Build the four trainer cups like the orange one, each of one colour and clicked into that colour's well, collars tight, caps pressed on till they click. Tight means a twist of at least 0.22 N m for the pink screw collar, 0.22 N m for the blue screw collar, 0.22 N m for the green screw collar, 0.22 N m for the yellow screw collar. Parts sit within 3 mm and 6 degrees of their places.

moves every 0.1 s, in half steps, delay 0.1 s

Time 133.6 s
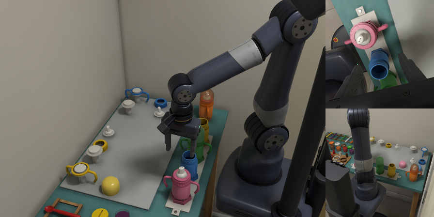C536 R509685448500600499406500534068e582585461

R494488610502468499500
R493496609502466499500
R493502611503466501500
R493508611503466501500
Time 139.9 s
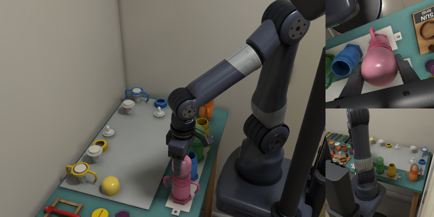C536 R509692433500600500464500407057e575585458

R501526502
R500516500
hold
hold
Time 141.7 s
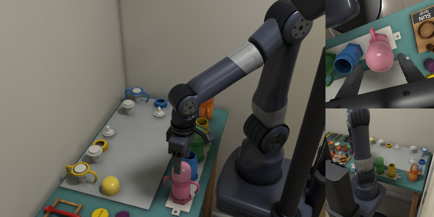C536 R510686432499600500464500407066e579585460

R501500502499500498460
R501500502499500498460
R501500502500500500460
R501500502500500500461
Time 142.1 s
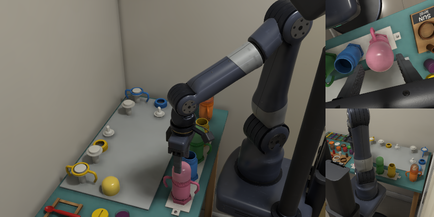C536 R510686432500600500464500407052e579585460

hold
hold
R500498500
hold
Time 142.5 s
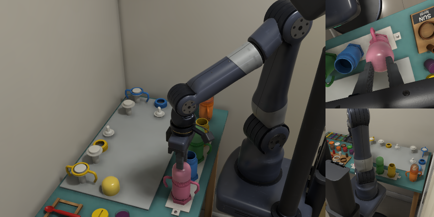C536 R510686432500600500464500407017e579585460

R501500502
R501508502
R501516502
R501520502
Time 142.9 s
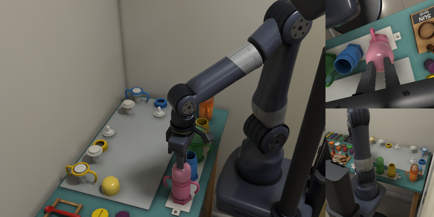C536 R510687432500600500464500407018e578585460

R501522502
R501522502500500500500
R501522502
hold
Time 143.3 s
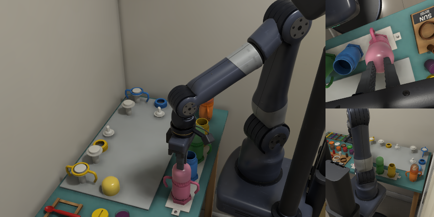C536 R510687432500600500464500407018e578585460

hold
R501498502
R496476502500500500504
R475460505
R451462511500498500540
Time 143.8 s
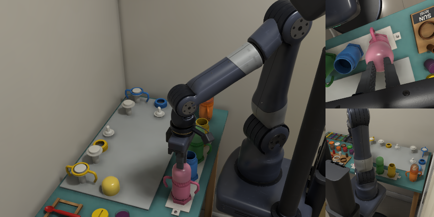C536 R509684432500600500464500407022e579585460

R425490516500498500540
R406514520500498500540
R398528522500498500533
R396532523
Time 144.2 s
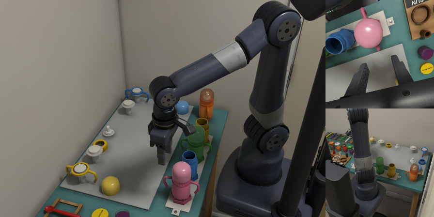C536 R494683435500600500465500406048e568586457

R396532523501498502500
R398530522
R400530521499498503500
R398532522498496501500
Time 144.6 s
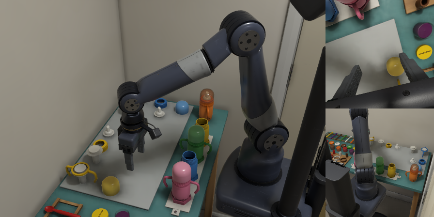C536 R472690440501600500466501406072e546592454

R396532523
R400530521501498502500
R398530522
R401530520501498502500
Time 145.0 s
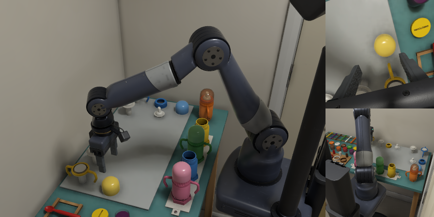C536 R446698446501600500469500405072e522606454

R415526519
R431520515499498503500
R451512511
R470508507
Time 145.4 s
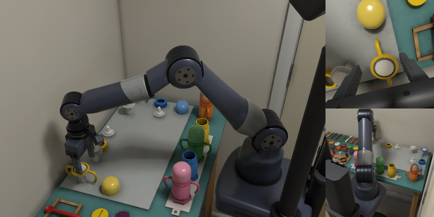C536 R430703449500600500470500405072e511616455

R489502504
hold
hold
hold
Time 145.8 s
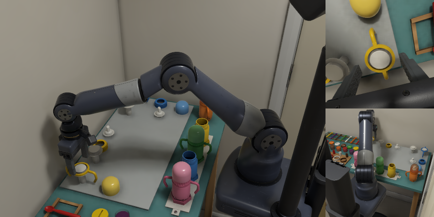C536 R426705450500600500470500405072e508620456

hold
hold
R504498500
R504496500
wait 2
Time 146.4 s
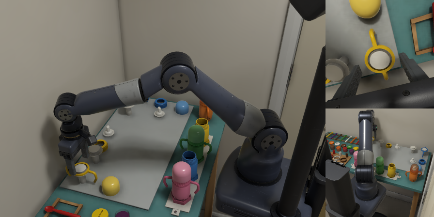C536 R426704450500600500470500405072e508620455

hold
R503516501
R503532501
R503528501
R501512502
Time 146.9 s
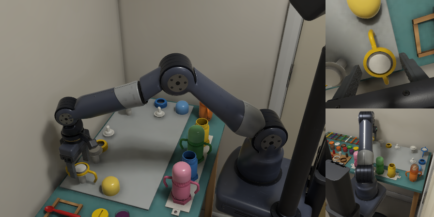C536 R426709450500600500470500405072e507621455

hold
hold
R503498501500500500483
hold
hold
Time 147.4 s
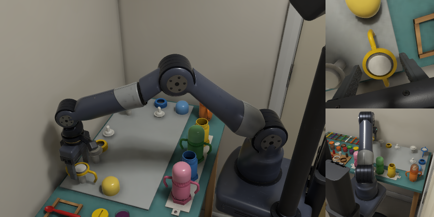C536 R426710450500600500470500405067e507622455

hold
hold
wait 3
R503474501
R505446502500498500500
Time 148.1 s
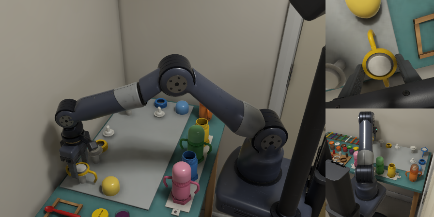C536 R426708450500600500470500405059e507621455

R513418507
R527406515
R547410524
R567420531
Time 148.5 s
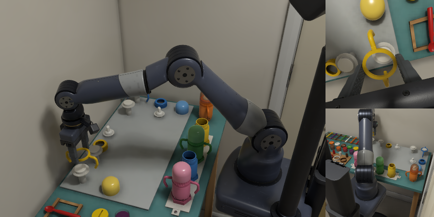C536 R430692452500600500471500404059e512615456

R580434538500498500500
R588448543
R593460545
R597468547
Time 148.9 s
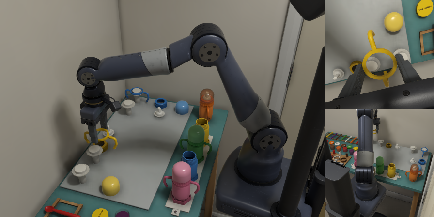C536 R447679460499600500471500404059e528601460

R598476549
R599482548501498497500
R598486546
R597488547
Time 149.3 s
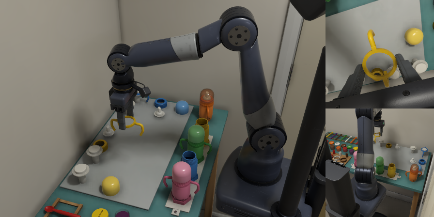C536 R468674470500600500472500404059e548591463

R598492549
R598494549500498500500
R597494547
R597492547
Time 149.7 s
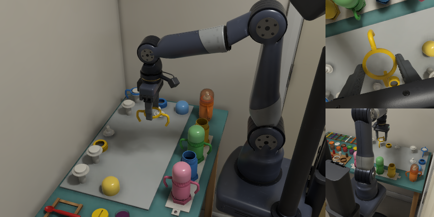C536 R492672482499600499473499404059e571586462

R598494549
R598494549
R598496549502498499500
R595502548
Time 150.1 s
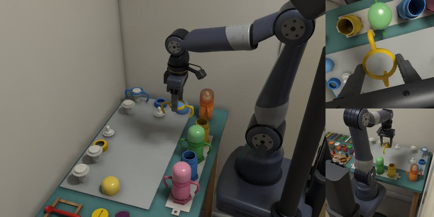C536 R511671491499600499473499404059e583585459

R593516549
R586534544
R558562532
R530586518
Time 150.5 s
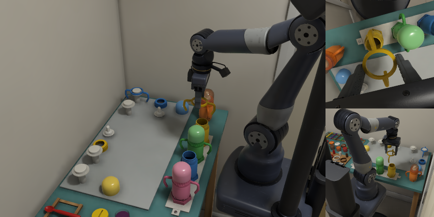C536 R530676500499600500474499403059e592587450

R512588509501498497500
R502572504
R498550501
R500530500
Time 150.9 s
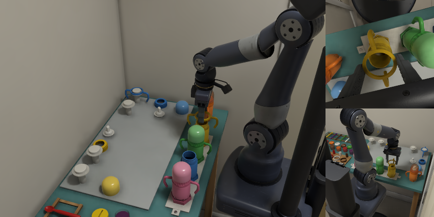C536 R532694502501600500475500403059e585586455

R501516502
hold
hold
R500498500
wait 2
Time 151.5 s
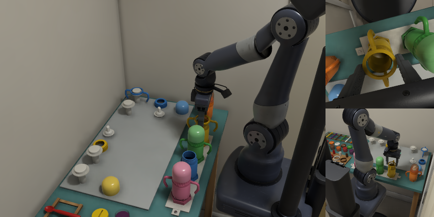C536 R532697502500600500475500403059e582585458

R498500501
hold
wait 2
R500510500500498500500
R500518500
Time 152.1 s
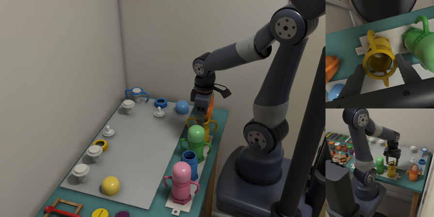C536 R532697502500600500475500403059e582585458

R500522500
R500524500
R500522500
R501518502
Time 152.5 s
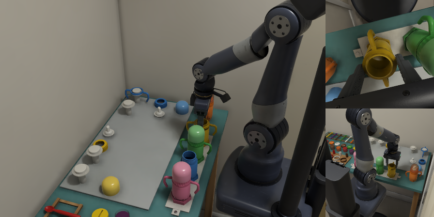C536 R532702502500600500476500403059e579585461

hold
hold
R500500500
hold
R500500500500500500513
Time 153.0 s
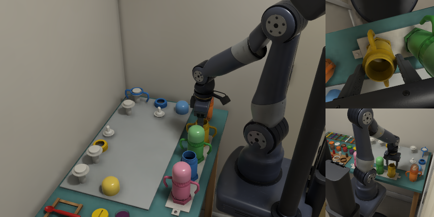C536 R532704502500600500476500403059e577585462

hold
hold
hold
hold
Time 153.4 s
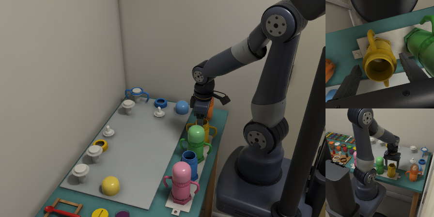C536 R532704502500600500476500403072e577585462

hold
R501480502500506500500
R497460506500514500500
R479456523501524502500
R460466543500532500494
R448486556500536500500
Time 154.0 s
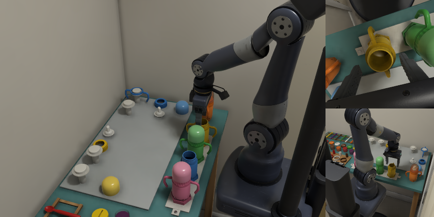C536 R529696505500600501463500407072e578585462

R445506558500536500460
R443518559500536500500
R444522560500536500469
R446522559501536502500
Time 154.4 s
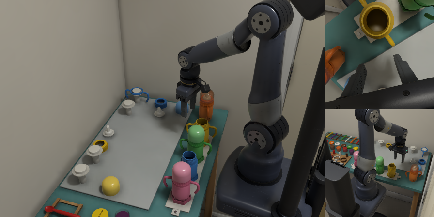C536 R518698516500600500442500419048e568587471

R445524558501536502500
R443524559500538500500
R446524559500538500500
R448524558501536502500
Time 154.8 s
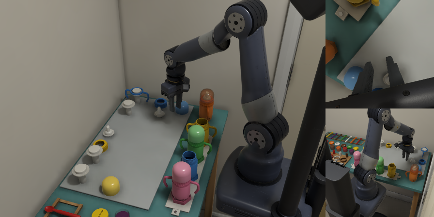C536 R505704531501600500419500441026e552593486

R447522557501534502500
R452520549501530502500
R462516539501526502500
R474510528501518502500
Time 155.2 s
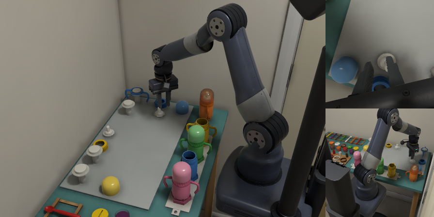C536 R495708542500600500408500460026e545599493

R485506518500510500500
R495502507500506500500
hold
hold
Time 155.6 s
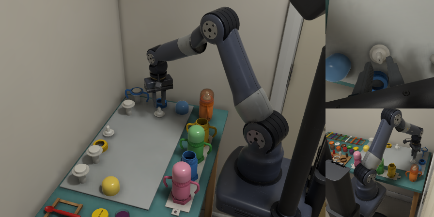C536 R491710546500600500405500469026e541602497

hold
hold
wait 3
R502522499
R502542499
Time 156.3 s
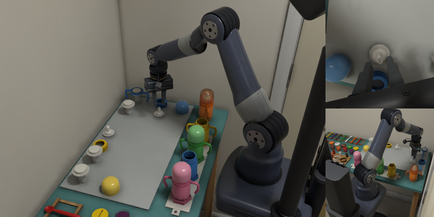C536 R491710546500600500405500470026e541602497

R502536499
R502518499
hold
hold
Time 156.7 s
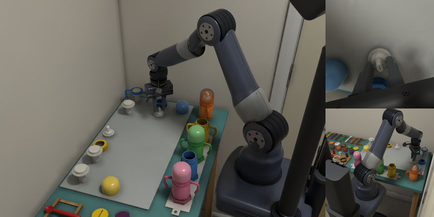C536 R491717546500600500405500470026e539605499

R502498499500500500483
hold
hold
hold
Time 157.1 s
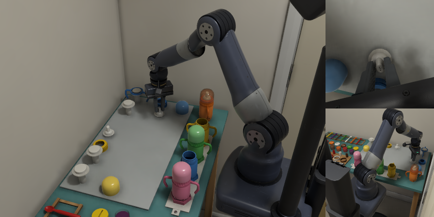C536 R491717546500600500405500470013e539605499

hold
hold
R504476495500494500500
R512454489500490500500
R529438470500486500500
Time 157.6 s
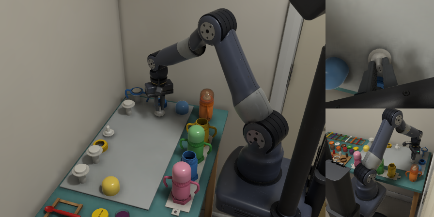C536 R491714545500600500406500467013e540604498

R546434452500484500500
R558440439500482500500
R564450433500480500500
R569458430500480500500
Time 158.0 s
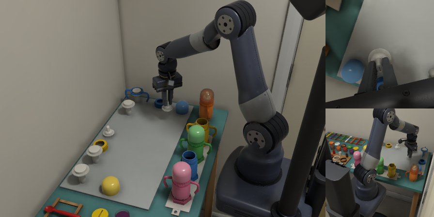C536 R501701534500600500411500455013e551594488

R569464430499482498500
R570464428499482498500
R568464428499480498500
R569466430499480498500
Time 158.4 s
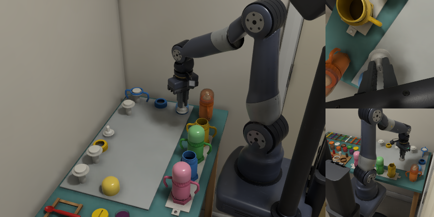C536 R516692519500600501418500443013e567587472

R569470430497482499500
R559484440498486501500
R546498452500488500500
R529512470499490498500
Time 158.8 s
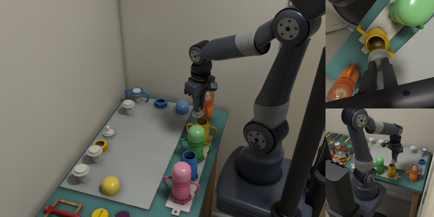C536 R530687505499600500426500433013e583585457

R513518486499494498500
hold
hold
R501500502
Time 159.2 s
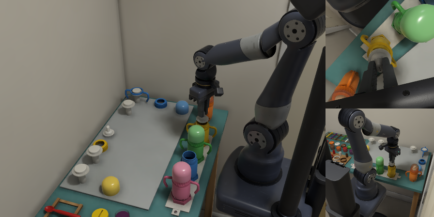C536 R532690502500600500428500430013e587586454

hold
hold
hold
R498500501
R497502504
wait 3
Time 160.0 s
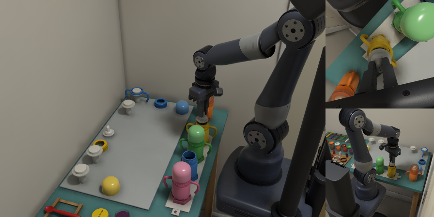C536 R532690502500600500428500430013e586586455

R500506500
R500514500
R500516500
R502512499
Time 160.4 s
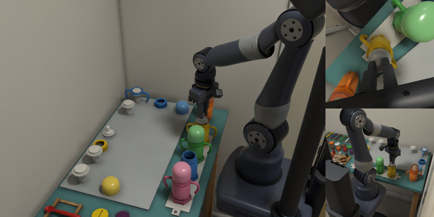C536 R532692502500600500428500430013e585586455

R501506502
R501502502
hold
hold
R500500500500498500513
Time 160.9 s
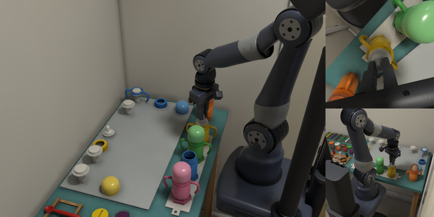C536 R532693502500600500428500430013e584586456

hold
hold
hold
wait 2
R498478501
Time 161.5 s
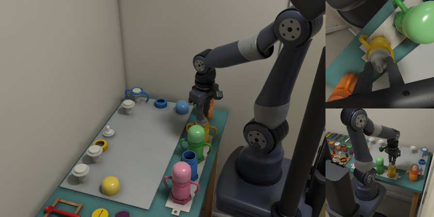C536 R532694502500600500429500430026e584586456

R490456499500500500514
R460454497
R428466494500500500540
R409486493
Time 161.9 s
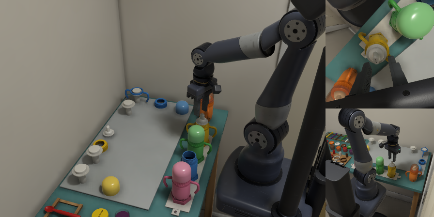C536 R528686501500600500429500430037e586586455

R404506491
R399518491
R402522492
R402522492499498503500
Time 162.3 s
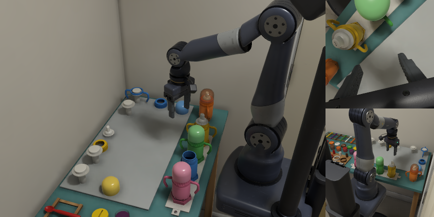C536 R507686500501600501429501430068e572586464

R402522492
R404522491498498501500
R402522492
R402522492501498502500
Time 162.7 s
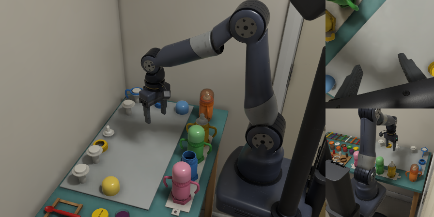C536 R486692498501600500430500429068e554589470

R404522491501498502500
R404522491
R404522491499498503500
R402522492
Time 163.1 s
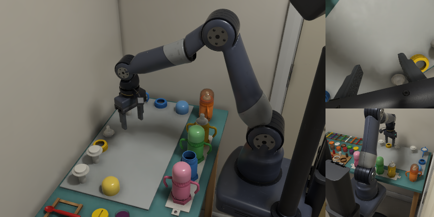C536 R464697496501600500431501428068e536597473

R404522491
R407530492500498500500
R414538493
R443548495
